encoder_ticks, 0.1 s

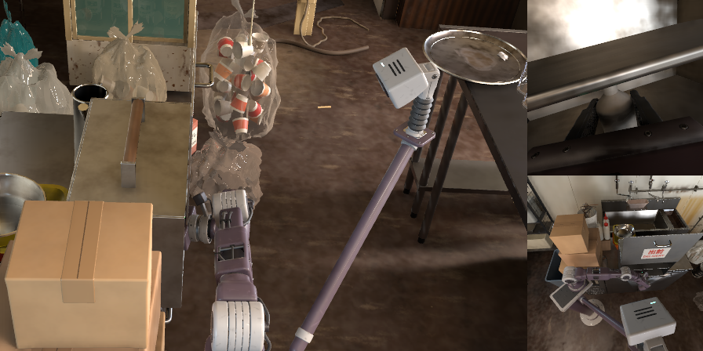R joints 43 92 -13 47 102 84 43, 640 -220 48, 82 55 -17, 56 -83 0, 54. Camera -410 645 1300, 48 -62 -62, -73 -67 10
2541,3090,1895,2586,3206,3005,2537,54

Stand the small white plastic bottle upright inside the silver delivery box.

2541,3098,1897,2580,3207,3002,2535,44
